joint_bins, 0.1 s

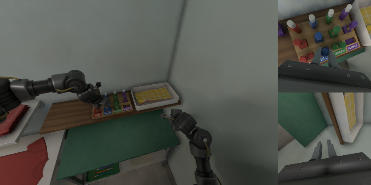R joints 11 3 -5 124 -40 -93 138, 534 -205 1084, 67 -4 -74, 74 -3 67, 18. L joints 87 38 -96 104 -64 -24 134, 606 218 1124, 44 -13 -89, -29 -96 0, 22. Torso joints 943. Base. Head 0 41. Camera 134 0 1647, 75 0 -66, 0 -100 0

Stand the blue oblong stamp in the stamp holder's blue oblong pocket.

128 128 128 128 128 128 128 43 128 128 128 129 128 126 129 37 128 128 128 128 128 128
